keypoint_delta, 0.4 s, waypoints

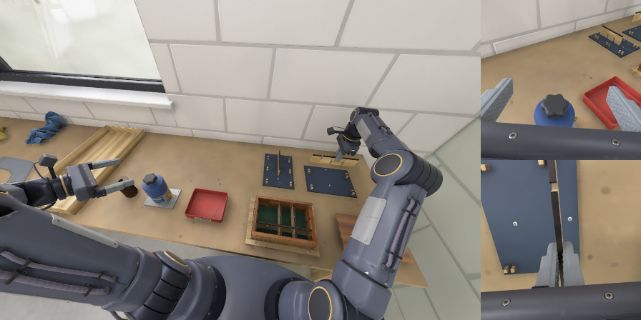R 461 555 522, 0 100 0, 16 0 99, 5. L -393 419 332, 65 36 67, 70 3 -71, 110. Base. Camera 672, 0 74 68, 100 0 0

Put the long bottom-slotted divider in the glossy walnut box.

R437466444501499504499499494 L500500500 B500500500
